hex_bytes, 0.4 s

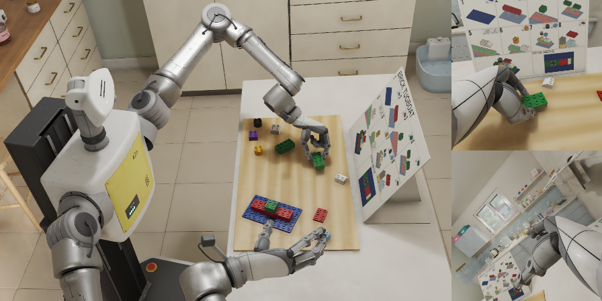R 48 874 682, 51 14 85, 86 -15 -49, 104, tips 9 -10 133, 25 112 135, 7 113 135, -11 113 131. L 171 1173 1204, 4 86 -50, -100 0 -9, 14, tips 15 -28 134, 16 -69 135, 7 -48 75, -11 -43 66. Camera 1216, -8 68 73, 99 11 0

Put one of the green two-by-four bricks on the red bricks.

8027FD7FE800800800000800800800800800800800800800800800800B039E88099AA809503FFF8008008008008008008027FD7C68007EE7C4
